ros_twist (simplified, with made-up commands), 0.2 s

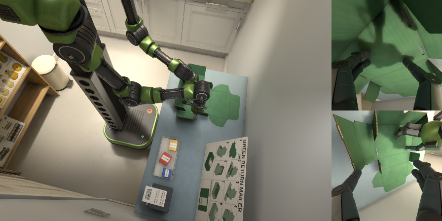R 548 -111 1060, 3 43 -90, -1 90 43, 115, tips 0 -67 146, 12 65 147, -12 64 147. L 509 53 921, 16 -21 -97, 69 72 -4, 72, tips 0 45 145, 12 -44 147, -12 -44 146. Base. Camera 476 -634 2105, -8 40 -91, 97 22 1

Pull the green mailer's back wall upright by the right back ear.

right_twist: {linear: {x: 0.057, y: -0.005, z: -0.005}, angular: {x: -0.18, y: 0.04, z: 0.00}}
right_gripper: {position: 0.101}
right_thumb: {thumb_x: 0.000, thumb_y: 0.022, thumb_z: 0.004}
right_index: {index_x: 0.000, index_y: -0.017, index_z: 0.006}
right_middle: {middle_x: 0.000, middle_y: -0.005, middle_z: 0.005}
left_twist: {linear: {x: 0.000, y: 0.000, z: 0.000}, angular: {x: 0.00, y: 0.00, z: 0.00}}
left_gripper: {position: 0.057}
left_thumb: {thumb_x: 0.000, thumb_y: 0.000, thumb_z: 0.000}
left_index: {index_x: 0.000, index_y: 0.000, index_z: 0.000}
left_middle: {middle_x: 0.000, middle_y: 0.000, middle_z: 0.000}
cmd_vel: {linear: {x: 0.000, y: 0.000}, angular: {z: 0.00}}
